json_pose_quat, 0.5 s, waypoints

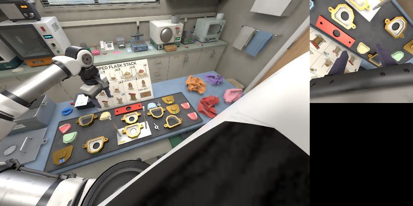R 681 -28 222, -1 -1 -100, -58 82 0, 69. Base. Camera 235 -44 611, 55 -37 -75, -56 -83 0
{"arm": {"position": [0.681, -0.028, 0.222], "rotation": [0.006, 0.304, -0.953, 0.002], "gripper": 0.069}, "base": [0.000, 0.000, 0.000]}

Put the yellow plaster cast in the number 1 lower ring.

{"arm": {"position": [0.765, 0.018, 0.059], "rotation": [0.002, 0.302, -0.953, 0.002], "gripper": 0.070}}
